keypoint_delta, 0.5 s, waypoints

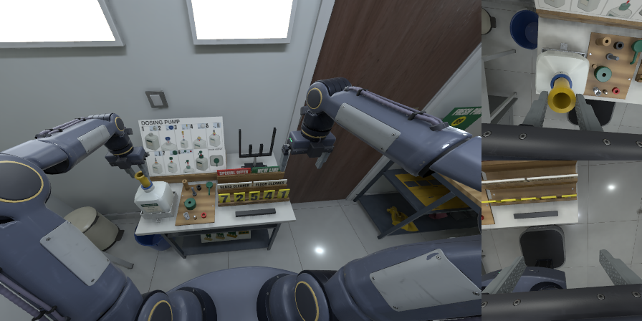R 191 373 347, 0 100 0, 99 0 11, 110. L -401 489 411, 0 100 0, 99 0 11, 39. Base. Camera 1553, 0 71 70, 100 0 0

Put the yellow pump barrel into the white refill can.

L499512500490500498510500500 B500500500
